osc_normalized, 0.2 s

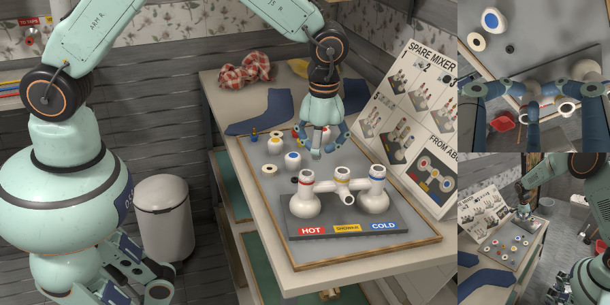R 529 -36 132, 0 0 -100, 66 -75 0, 25, tips 0 -20 133, 18 10 132, -18 10 133. Base. Camera 366 -806 645, -4 84 -54, 100 1 -6

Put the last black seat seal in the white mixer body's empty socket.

[-0.130, 0.178, -0.124, -0.005, -0.007, -0.023, 0.65, 0.000, 0.000, 0.000, 0.000, 0.000, 0.000, 0.000, 0.000, 0.000, 0.000, 0.000, 0.000]
